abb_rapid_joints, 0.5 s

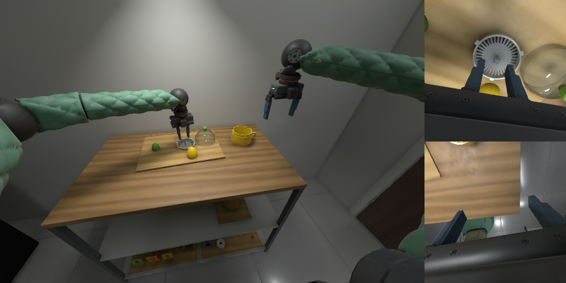R joints 133 73 -116 120 -72 98 -135, 601 -432 246, 0 0 -100, 0 -100 0, 110. L joints 98 21 -99 90 -83 84 -103, 818 -45 70, 0 0 -100, 17 -99 0, 36. Torso joints 461. Camera 147 -27 488, 79 -21 -57, -26 -97 0
T_ROB_R: MoveAbsJ [133.4,73.3,-115.7,119.7,-72.2,98.1,-135.1], vmax, fine, tool0;
T_ROB_R: g_MoveTo 110.0;
T_ROB_L: MoveAbsJ [98.4,21.1,-98.9,89.5,-82.7,84.1,-102.7], vmax, fine, tool0;
T_ROB_L: g_MoveTo 35.9;
Set_torso [461.4];

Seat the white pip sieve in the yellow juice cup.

T_ROB_L: MoveAbsJ [97.7,20.7,-99.1,89.5,-83.2,83.5,-102.5], vmax, fine, tool0;
